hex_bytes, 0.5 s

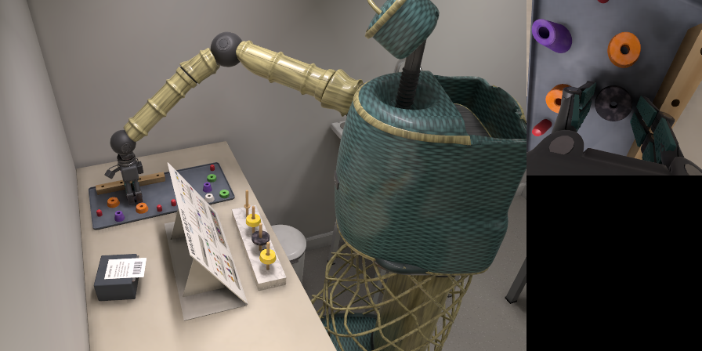R -474 1154 1366, 0 100 0, -36 0 93, 69. Base. Camera 2058, 1 61 79, 100 -1 0

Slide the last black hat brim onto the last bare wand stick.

80380080E8027FF7E39B9800800800
